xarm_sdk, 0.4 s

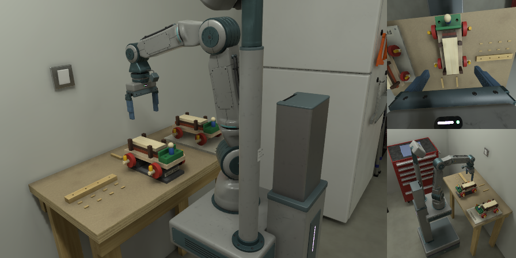R 454 32 245, 0 0 -100, 0 100 0, 110. Base. Camera -415 743 575, 62 -71 -35, -76 -64 -5
arm.set_servo_cartesian([454.3, 32.2, 244.6, -180.0, 0.1, 179.8])
arm.set_gripper_position(850)
base.move(0.0, 0.0, 0.0)

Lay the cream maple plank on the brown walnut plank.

arm.set_servo_cartesian([454.5, 32.2, 251.6, -180.0, 0.0, 179.8])
